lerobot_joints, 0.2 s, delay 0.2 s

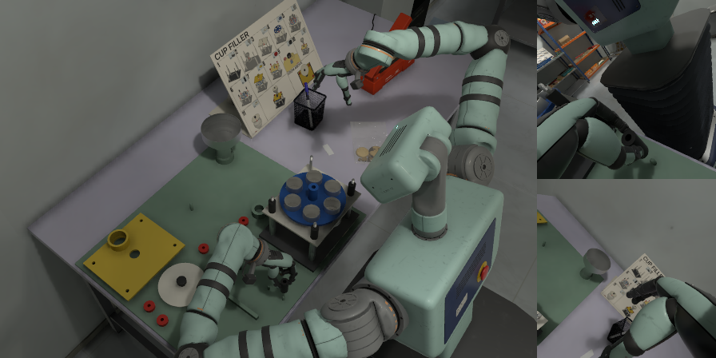R joints 151 93 -105 123 -111 90 -147, 475 -239 1096, 0 0 -100, 100 0 0, 81, tips 13 -10 103, 18 89 104, 3 90 105. L joints 67 68 -55 125 144 -93 -21, 329 150 839, -22 13 -97, 50 87 1, 6, tips 13 -27 104, 14 -53 105, 5 -37 56. Torso joints 149. Base. Camera -29 643 1993, 40 -49 -78, -78 -62 -1
{"right_j1.pos": 150.5, "right_j2.pos": 92.6, "right_j3.pos": -104.6, "right_j4.pos": 122.8, "right_j5.pos": -111.3, "right_j6.pos": 89.6, "right_j7.pos": -146.9, "right_grip.pos": 100, "right_thumb_x.pos": 12.6, "right_thumb_y.pos": -10.3, "right_thumb_z.pos": 103.3, "right_index_x.pos": 17.8, "right_index_y.pos": 89.0, "right_index_z.pos": 104.3, "right_middle_x.pos": 3.4, "right_middle_y.pos": 89.6, "right_middle_z.pos": 105.3, "left_j1.pos": 67.0, "left_j2.pos": 67.6, "left_j3.pos": -54.8, "left_j4.pos": 124.8, "left_j5.pos": 144.3, "left_j6.pos": -92.6, "left_j7.pos": -21.0, "left_grip.pos": 7, "left_thumb_x.pos": 12.7, "left_thumb_y.pos": -26.8, "left_thumb_z.pos": 104.5, "left_index_x.pos": 13.6, "left_index_y.pos": -53.4, "left_index_z.pos": 105.0, "left_middle_x.pos": 5.2, "left_middle_y.pos": -37.3, "left_middle_z.pos": 56.1, "t1.pos": 149.5, "forward.pos": 0.0, "left.pos": 0.0, "turn_left.pos": 0.0}

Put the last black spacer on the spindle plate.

{"right_j1.pos": 150.5, "right_j2.pos": 92.6, "right_j3.pos": -104.6, "right_j4.pos": 122.8, "right_j5.pos": -111.3, "right_j6.pos": 89.6, "right_j7.pos": -146.9, "right_grip.pos": 100, "right_thumb_x.pos": 12.6, "right_thumb_y.pos": -10.3, "right_thumb_z.pos": 103.3, "right_index_x.pos": 17.8, "right_index_y.pos": 89.0, "right_index_z.pos": 104.3, "right_middle_x.pos": 3.4, "right_middle_y.pos": 89.6, "right_middle_z.pos": 105.3, "left_j1.pos": 81.3, "left_j2.pos": 63.7, "left_j3.pos": -54.2, "left_j4.pos": 121.1, "left_j5.pos": 153.6, "left_j6.pos": -94.2, "left_j7.pos": -10.3, "left_grip.pos": 0, "left_thumb_x.pos": 13.8, "left_thumb_y.pos": -35.8, "left_thumb_z.pos": 102.0, "left_index_x.pos": 14.6, "left_index_y.pos": -45.1, "left_index_z.pos": 102.6, "left_middle_x.pos": 5.2, "left_middle_y.pos": -37.2, "left_middle_z.pos": 54.4, "t1.pos": 149.5, "forward.pos": 0.1, "left.pos": 0.0, "turn_left.pos": 0.0}
